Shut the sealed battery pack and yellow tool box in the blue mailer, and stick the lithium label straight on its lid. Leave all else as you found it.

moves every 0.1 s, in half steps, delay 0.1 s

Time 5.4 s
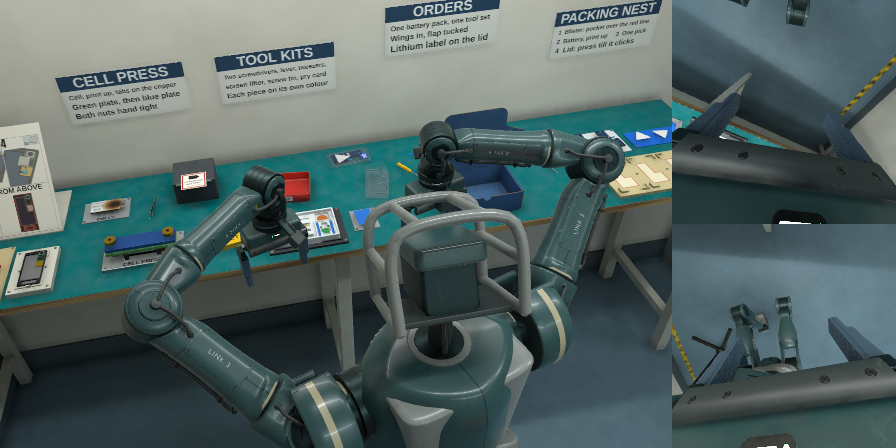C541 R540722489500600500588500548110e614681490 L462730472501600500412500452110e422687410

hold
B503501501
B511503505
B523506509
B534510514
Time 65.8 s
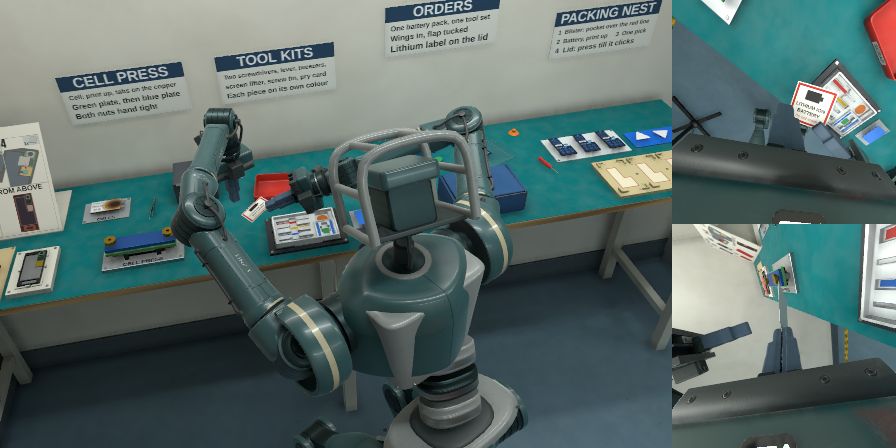C541 R448751551407534485534594505000e569710569 L432741549500600500578500562000e428694473

B490470479
B490468478
B489466476
B488465476
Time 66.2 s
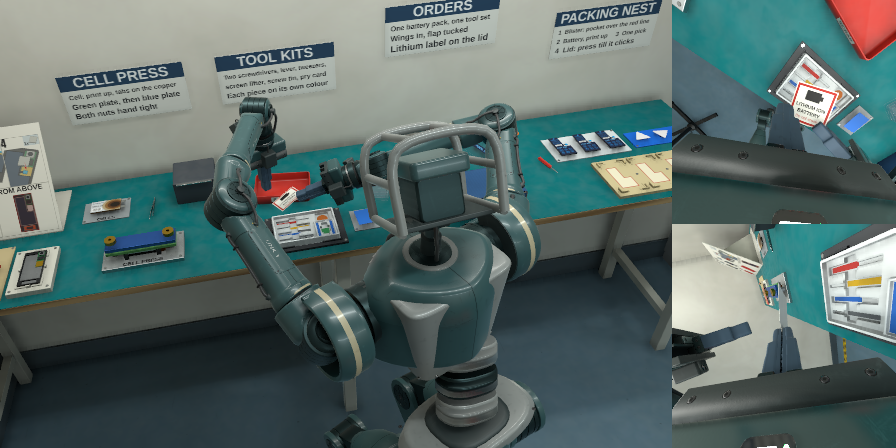C541 R467751560406534491534594503000e588710571 L451741559500600500582500557000e442694484

B487463474
B487462473
B487461472
B487460472
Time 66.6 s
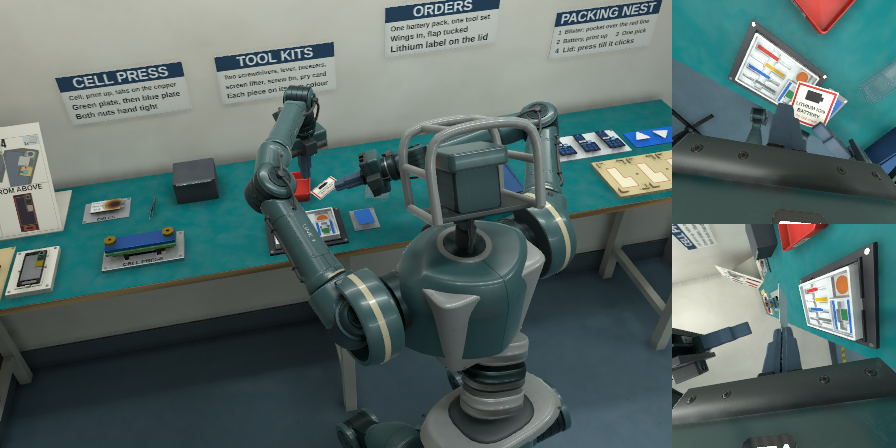C541 R492751570406534498534594501000e613710571 L476741570500600500586500551000e460694495

B486459472
B486460472
B486461472
B487460472
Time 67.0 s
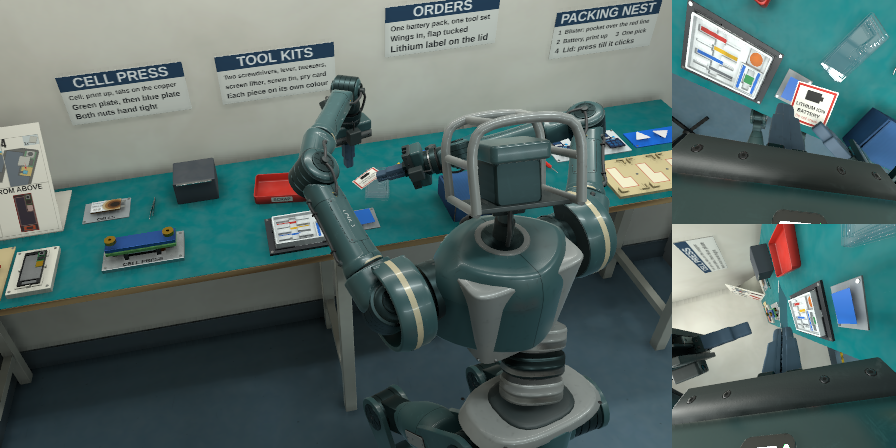C541 R519751578406534506534594498000e640711569 L503741580500600500590500544000e481694506

B487460473
B487461473
B487463474
B488464474
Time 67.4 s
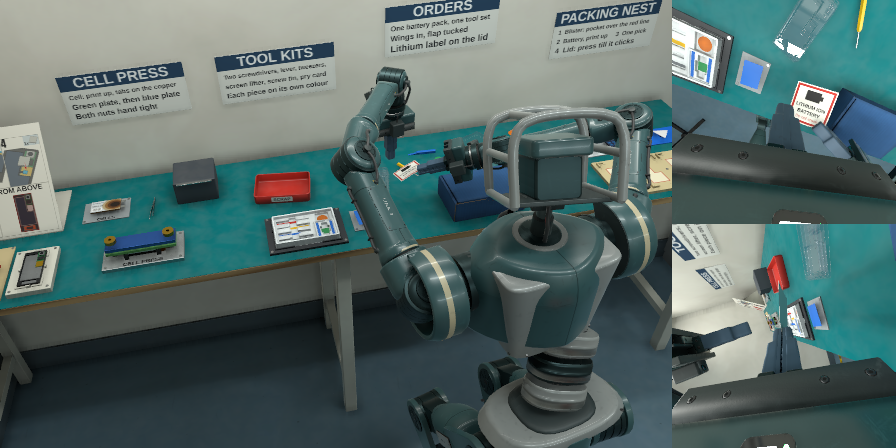C541 R546751584407534514534594495000e666711566 L530741587500600500593500536000e503694515

B489465476
B489467477
B490469479
B491472480
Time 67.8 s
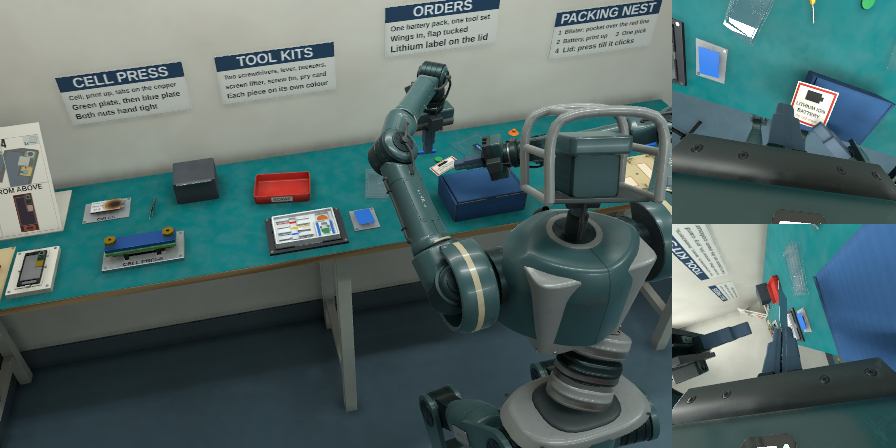C541 R570751587408534520533594493000e689711560 L554741591500600500596500530000e523694522

B492474482
B492476483
B493479485
B494482487
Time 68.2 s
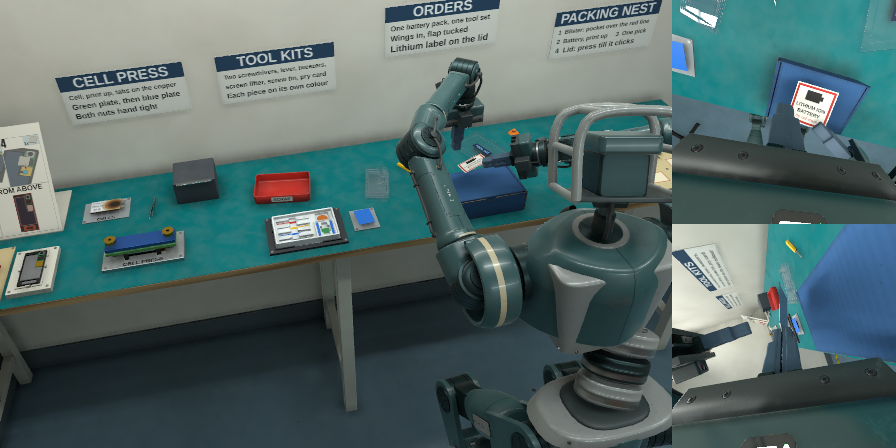C541 R588751589409534525533594491000e706711555 L573741594500600500597500524000e538694526

B495485490
B496487492
B497491493
B498494495
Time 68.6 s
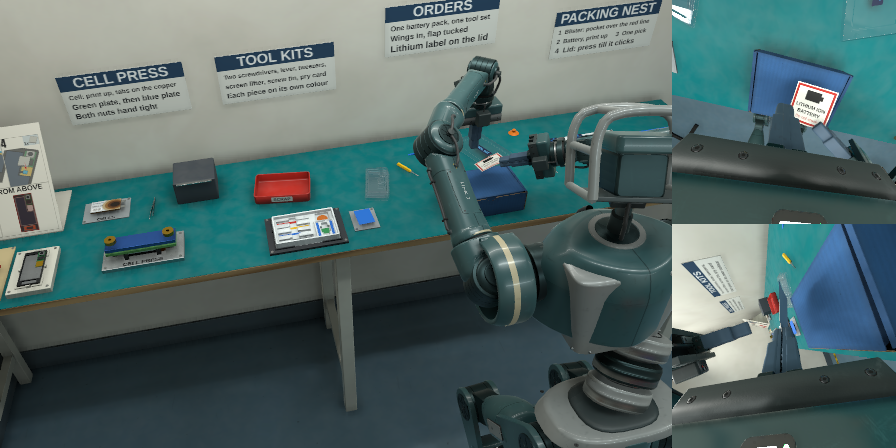C541 R598751589410534528532594490000e716711552 L583741594500600500598500522000e547694528

hold
hold
hold
R487518493 L500520502
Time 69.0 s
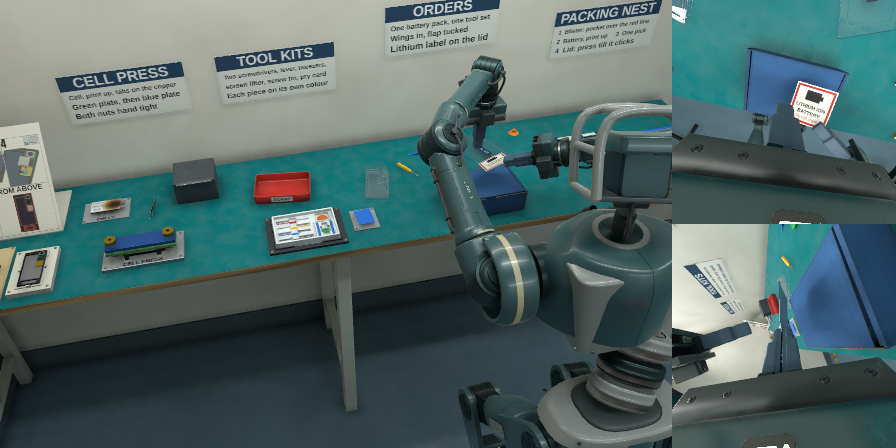C541 R600751589410534528532594490000e718711551 L584741595500600500598500521000e549694529

R475534486 L500538504
R479530488 L499550506
L500544504
R500500500 L500528502
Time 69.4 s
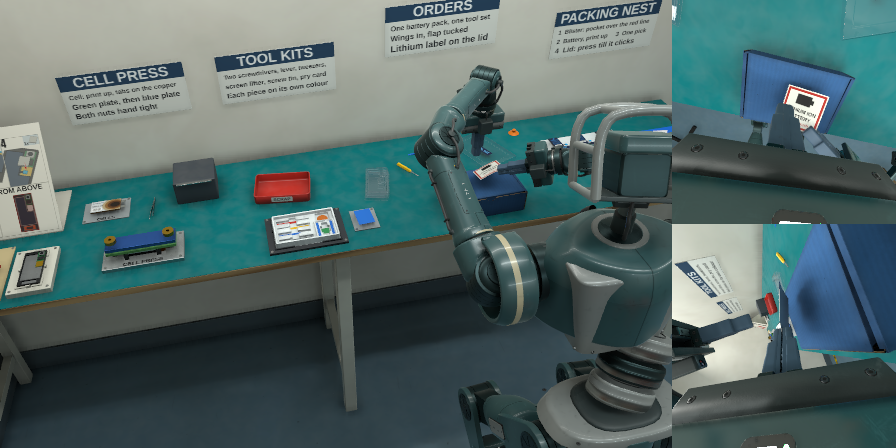C541 R596756587410534528532594490000e717718554 L584749595500600499598500521000e548697530

L500510500
hold
hold
hold
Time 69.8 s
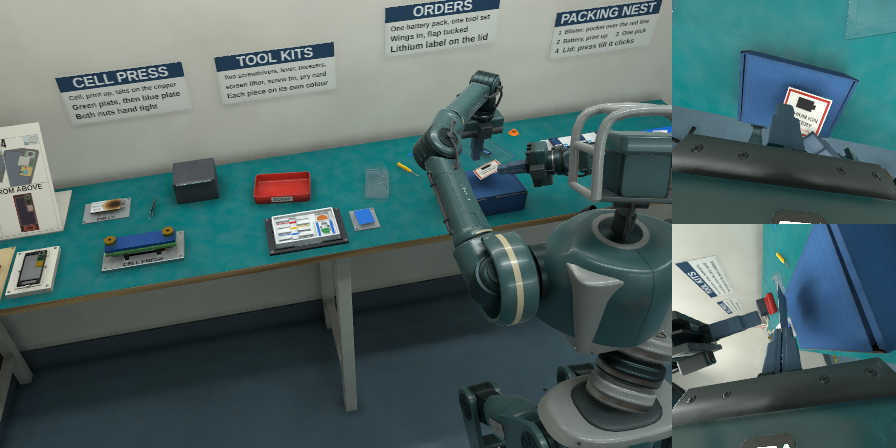C541 R596756587410534528532594490000e717718554 L584751595500600500598500521000e547698530

hold
hold
L502500500
hold
hold
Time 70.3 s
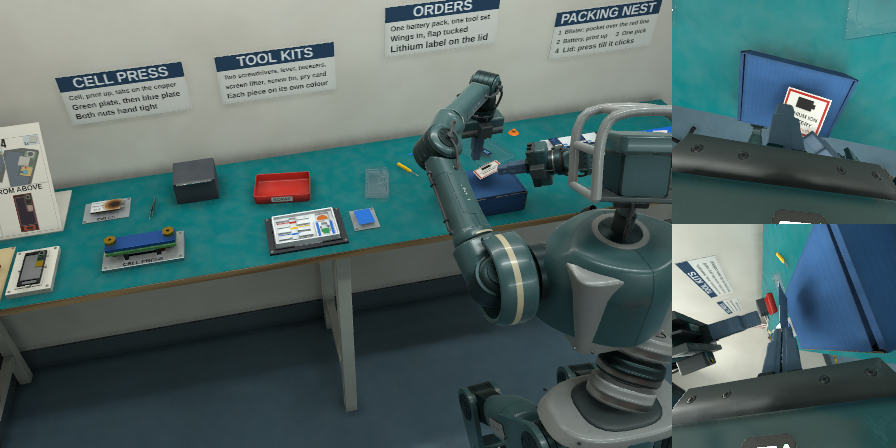C541 R596756587410534528532594490000e717718554 L585751595500600500598500521000e547698530

hold
R493514493 L500512500
R487526489500498498500 L502526498
R491534491e499536506 L502534500
R500530496e504542502 L502534498
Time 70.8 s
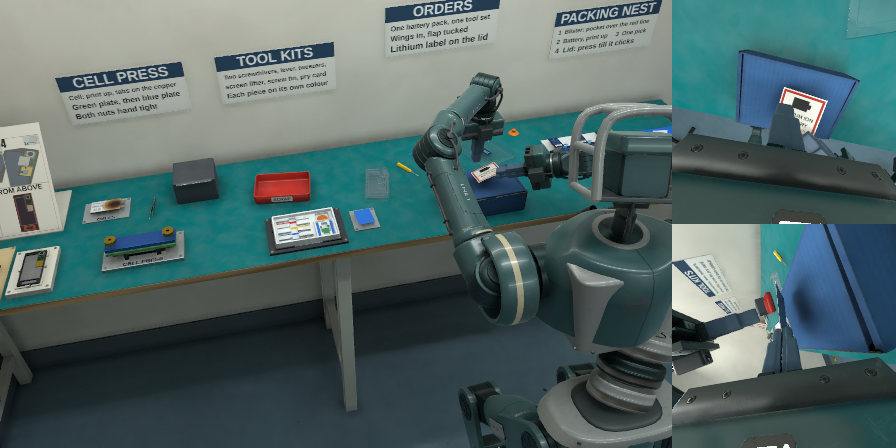C541 R595758586410534528533594490000e716721554 L585754595500600500598500521000e547699531

R508528499e508536499 L502534500
R508522497e508530497 L502532500
R504514498e504516498 L500532498
Re500504500 L500530498
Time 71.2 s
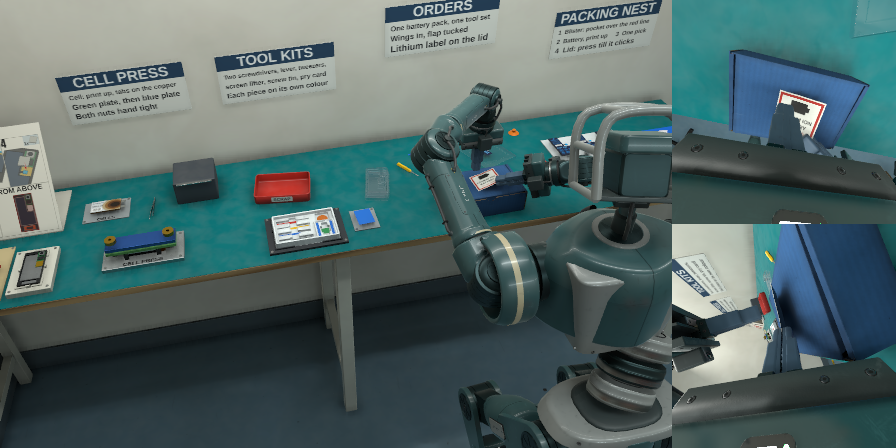C541 R595764585410534528533594490000e717728554 L585761595500600500598500521000e546702532

L500526500
L500526500
L500524500
L500524500
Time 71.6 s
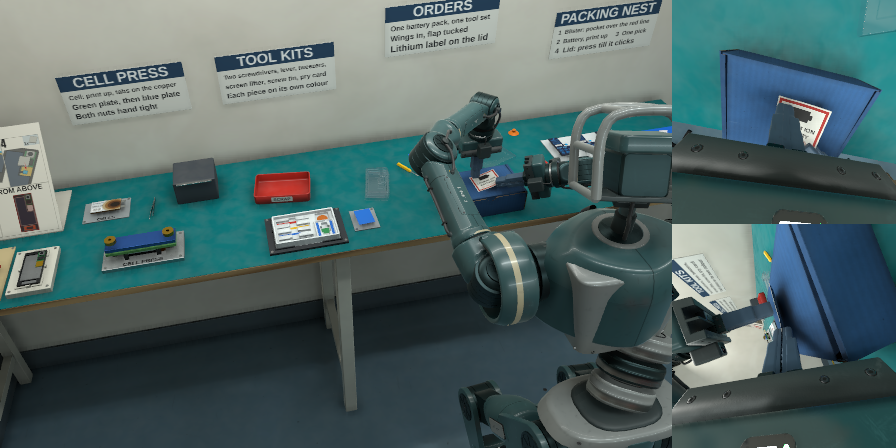C541 R595765585410534528533594490000e717729554 L585767595500600500598500521000e545704532

L500516500
hold
hold
R500496500500500500512
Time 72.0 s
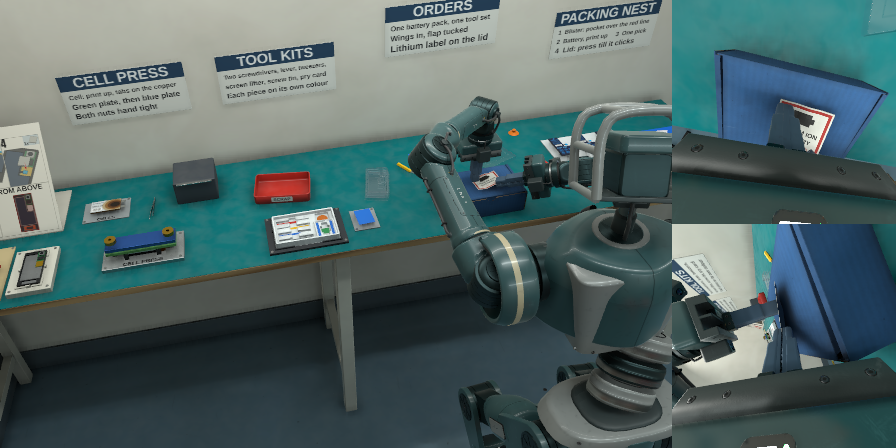C541 R595765585410534528533594490000e717729554 L585769595500600500598500521000e545705533

R500492500500500500515
hold
R502496500
hold
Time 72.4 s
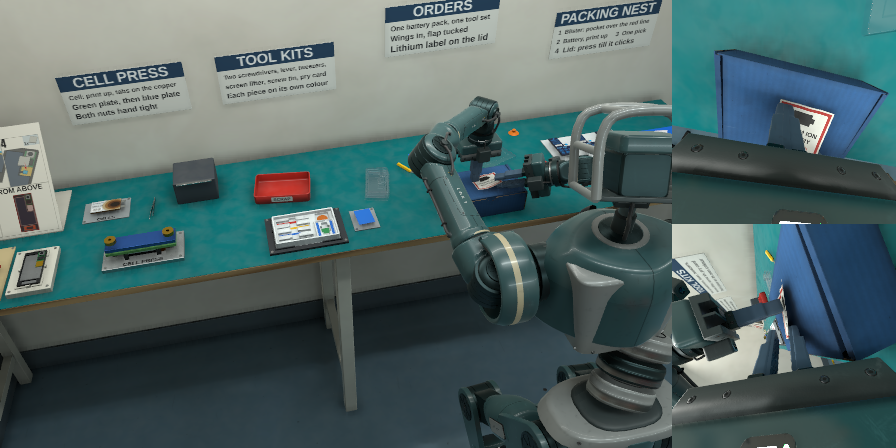C541 R595764585410534528533594490015e717728555 L585769595500600500598500521000e545705533

R504500500
R518500496
R537496489500498500509
R552490485
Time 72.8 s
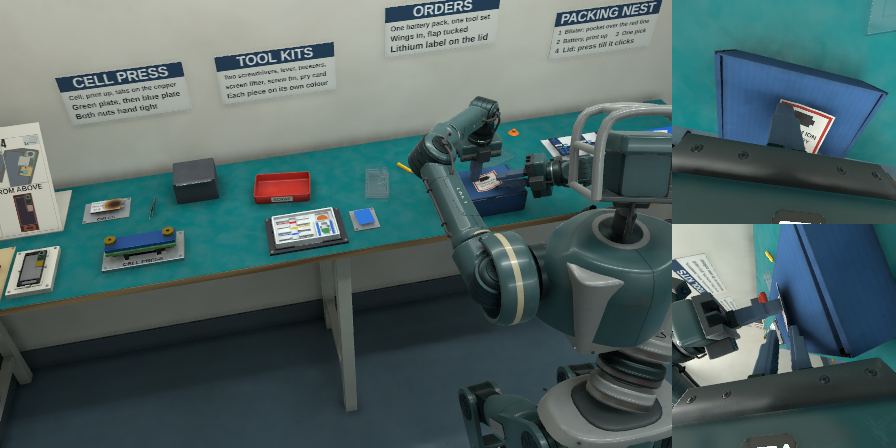C541 R597763585410534528533594490015e719728554 L585769595500600500598500521000e545705533

R560482481500500500523
R570472478
R572466476
R546476484498500502500
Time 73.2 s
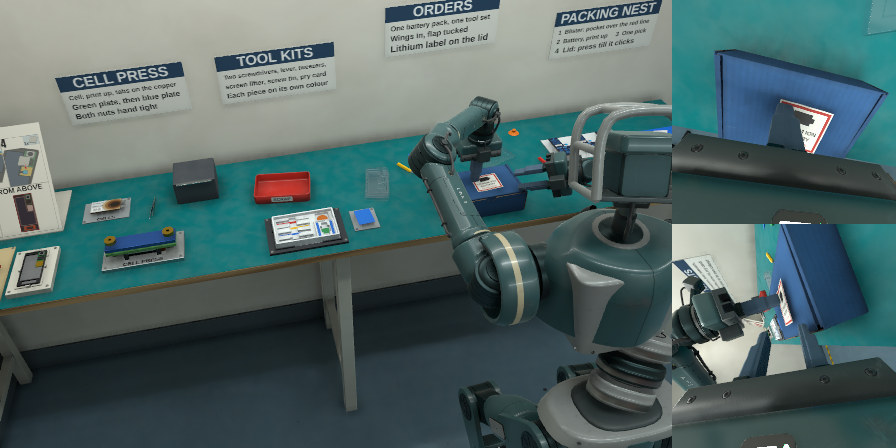C541 R610760581410534528533594491040e730721546 L585769595500600500598500521000e545705533

hold
hold
R500502502
hold
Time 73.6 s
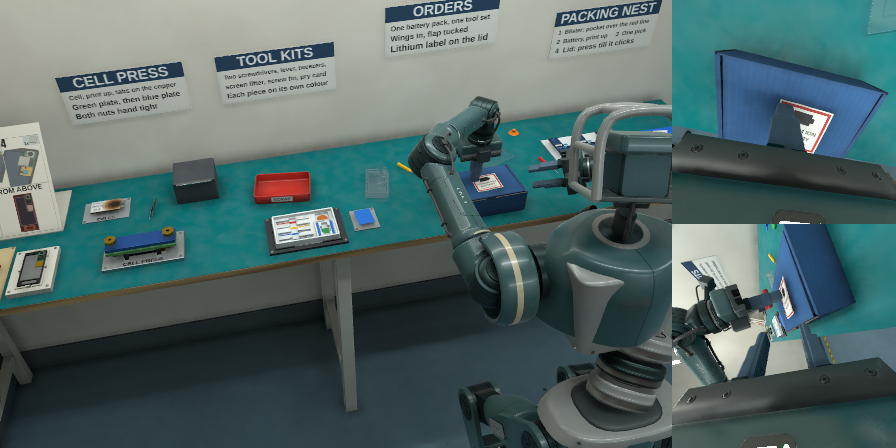C541 R616757579410534528532594490040e734716541 L585769595500600500598500522000e545705533

hold
hold
hold
L504494500
L512484501
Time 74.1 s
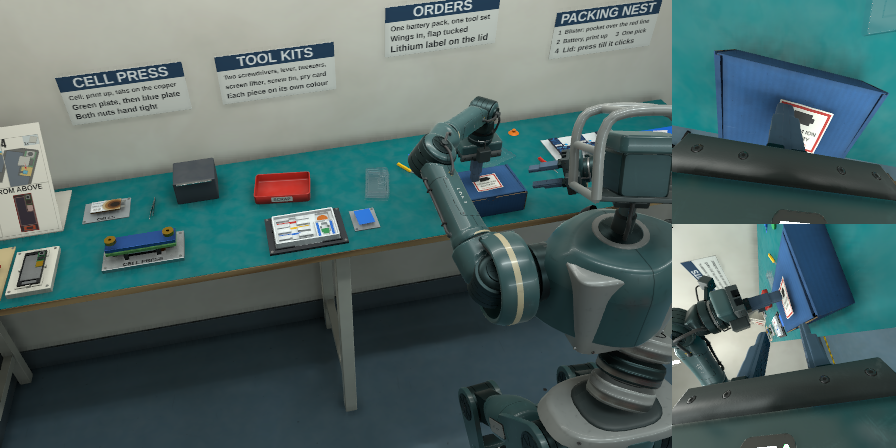C541 R616757579410534528532594490040e734716541 L585769595500600500598500522000e545705533

L530484503
L544492504
R500500500 L548502504
L540506504
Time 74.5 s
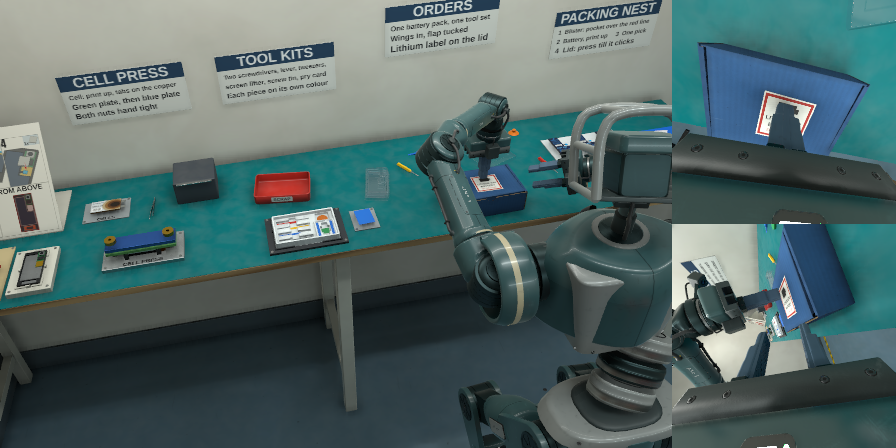C541 R616757579410534527532594490040e734716541 L592767596500600500598500522000e549705534

L524514502502500500500
L510518501
L500514500
L500506500
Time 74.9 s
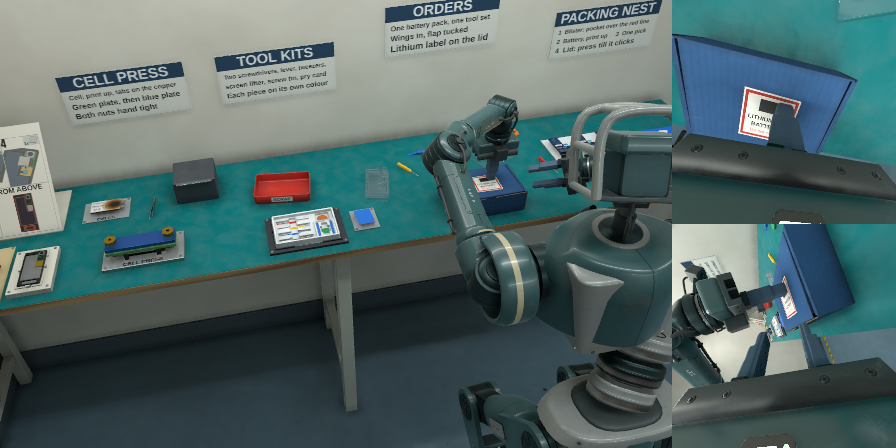C541 R616757579410534527532594490040e734716541 L596769596500600500598500522000e553706535

L501496492
L502486482
L505486466
L508496457
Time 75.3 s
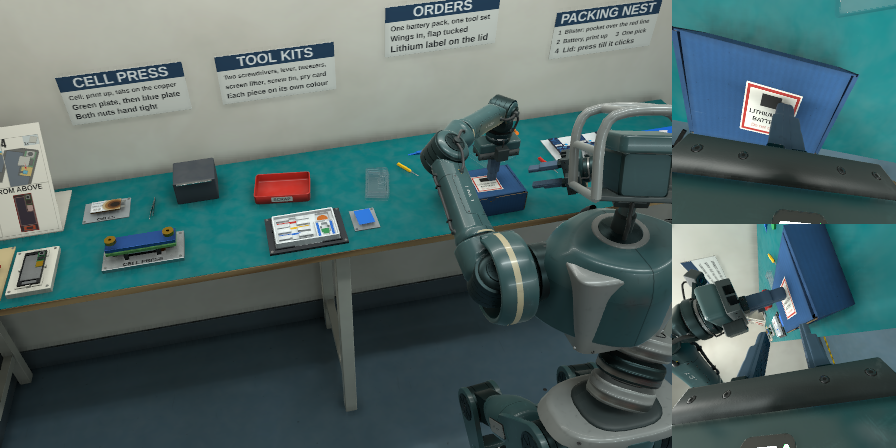C541 R616757579410534527532594490040e734716541 L597767593500600500598500522000e552705534

L505512468
L501520488
L500516498
L500508500
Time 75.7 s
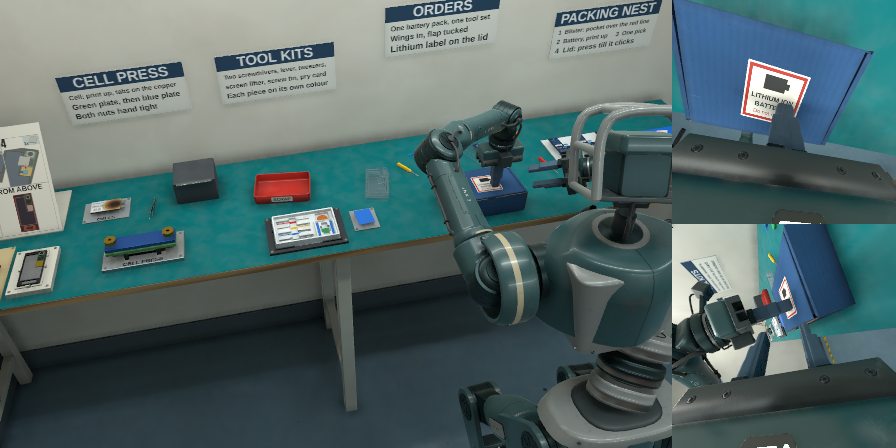C541 R616757579410534527532594490040e734716541 L598769588500600501598500521000e548702533

L492498499
L482486496
L465488493e477486486
L459498492
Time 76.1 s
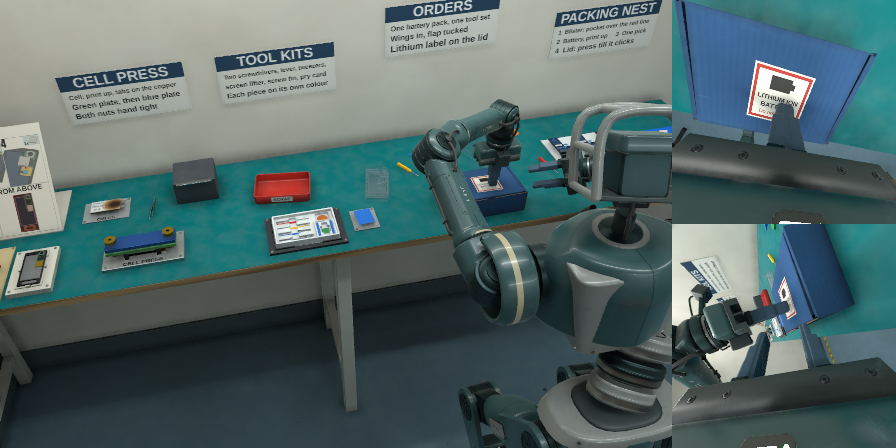C541 R616757579410534527532594490040e734716541 L595767588500600500598500522000e547702532

L468512495
L486518499
L498516500
hold
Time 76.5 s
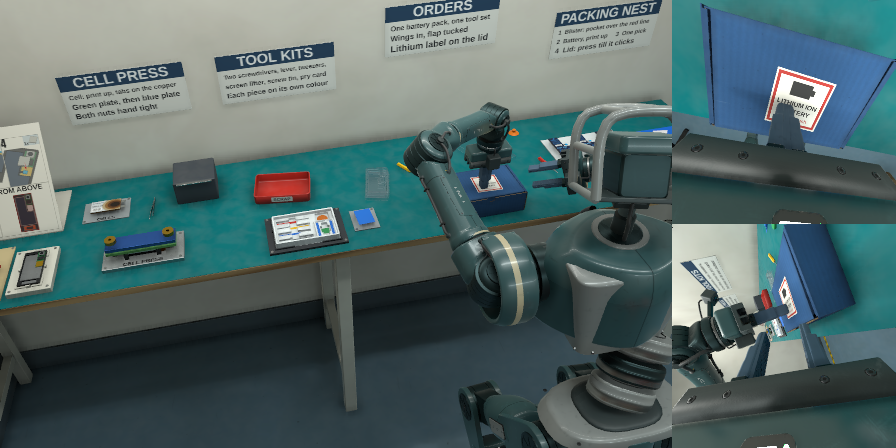C541 R616757579410534527532594490040e734716540 L590769587500600501598500521000e542701530

L500510500
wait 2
R506494503500500500517 L498480498
R514486503500500500535 L495452493498500500530
R516480501 L480436478
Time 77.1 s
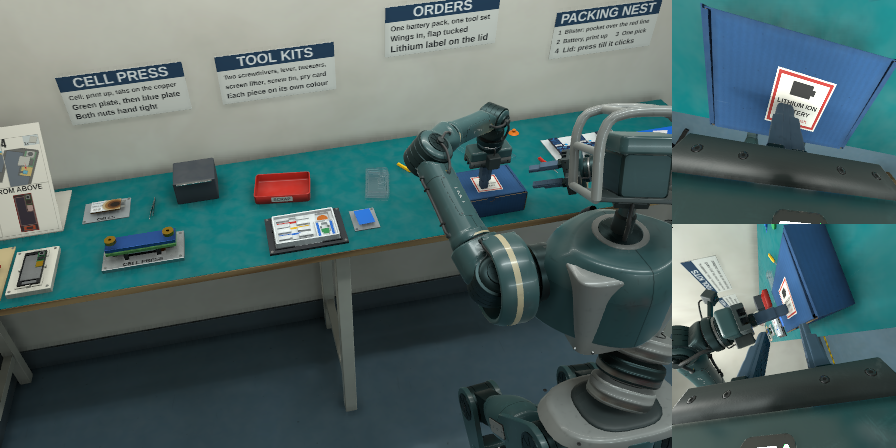C541 R616756579410534527532594490043e734715540 L590768587500600500598500521000e542701530

R516480501500500500540 L463446461500498500540
R516482503 L451456443500498500540
R518482504500500500540 L444464435500500500540
R518482504 L438464428500500500540
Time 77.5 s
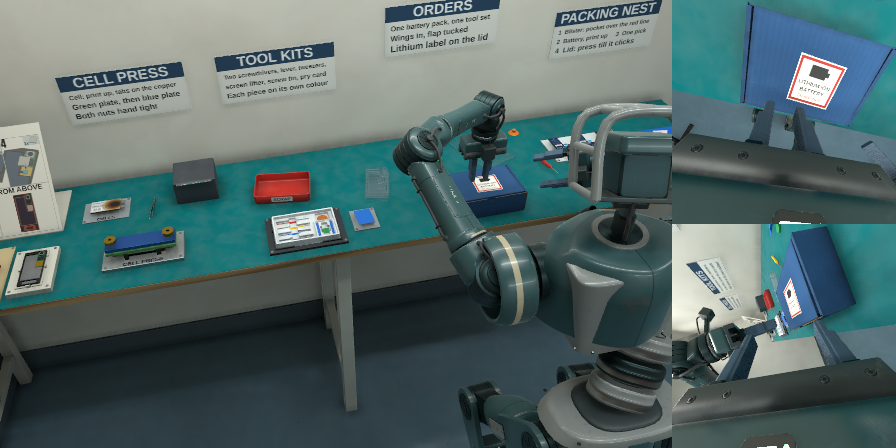C541 R620752580410534528532594490079e734707537 L583756579500600500597500522031e534695522

R514484503 L440468432498500500540
R510490503 L462480458498500500540
R504496500 L485494485498500500540
L500500500498500500540
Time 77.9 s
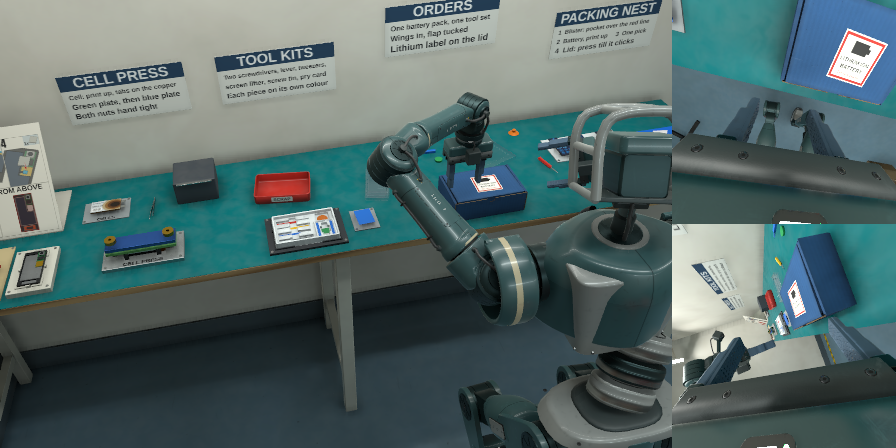C541 R623749580410534528533594490110e734701533 L571750566500600501598500522067e521692510

L502500502500500500534
hold
hold
hold
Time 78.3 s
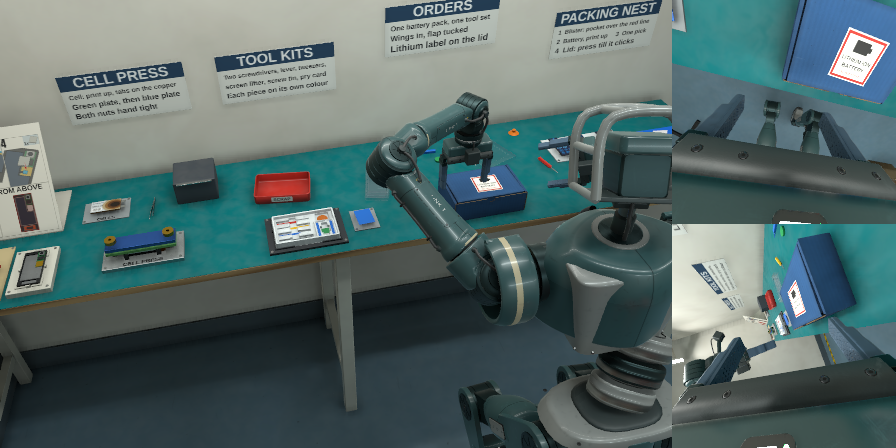C541 R623749580410534528533594490110e734701533 L572750566500600500598500522103e521692510

hold
hold
hold
hold
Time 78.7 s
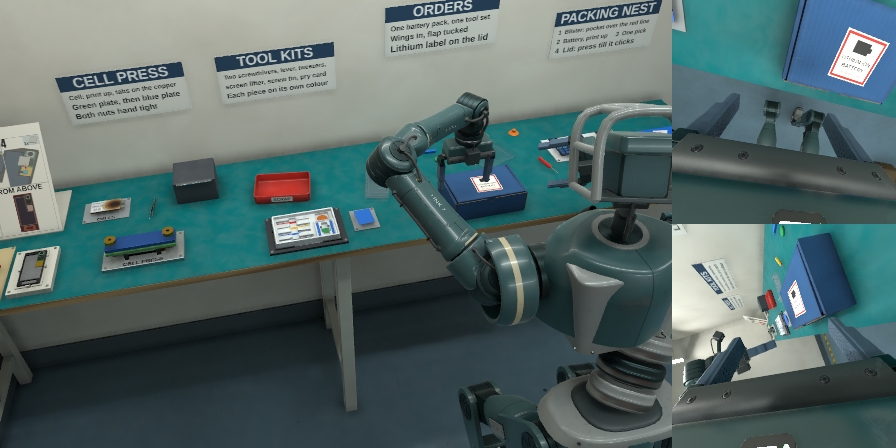C541 R623749580410534528533594490110e734701533 L572750566500600500598500522110e521692510

hold
hold
hold
hold
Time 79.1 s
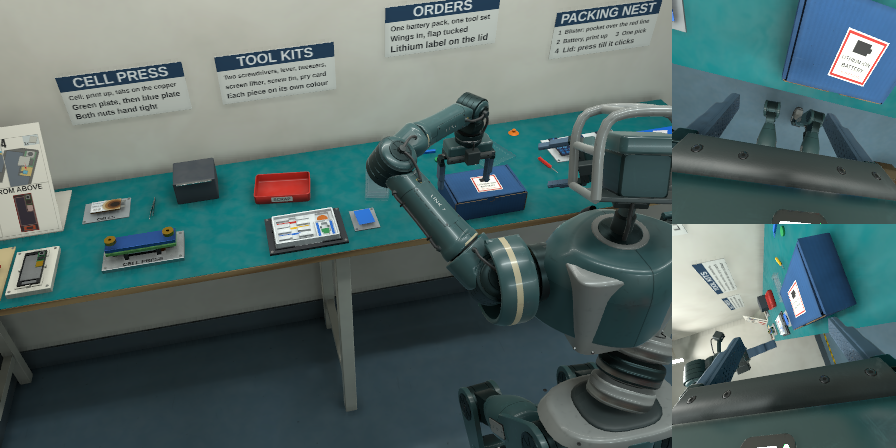C541 R623749580410534528533594490110e734701533 L572750566500600500598500522110e521692510

done
